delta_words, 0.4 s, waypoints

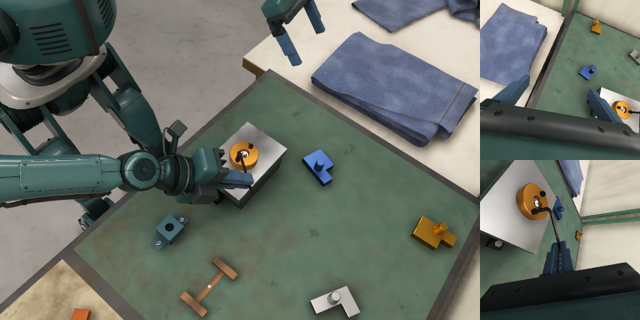R 55 628 357, 84 49 23, 47 -87 11, 4. L 182 548 649, 56 76 -32, -50 0 -87, 110. Base. Camera 746, 6 84 54, 100 -7 0

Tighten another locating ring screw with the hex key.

R left 32 down 3 away 4 cw 26 close 4 L right 0 close 1
